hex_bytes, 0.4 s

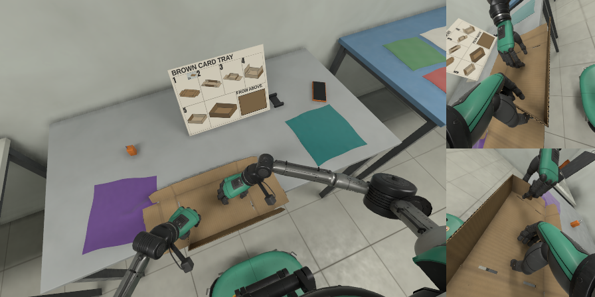R 11 784 244, 0 100 0, -96 0 -28, 47, tips 15 15 124, 21 78 125, 4 78 125, -12 78 122, -28 80 109. L -131 750 134, 0 100 0, -58 -1 -82, 23, tips 10 -13 124, 16 -58 126, 6 -44 75, -10 -40 66, -21 -39 60. Base. Camera 1601, -3 86 51, 100 4 0

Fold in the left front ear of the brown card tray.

8008008008008008008C8800800800800800800800800800800800800800800800800800800800800800FFF80E6F77D682D8F179F8018007E58018017E47F58007E6800800800
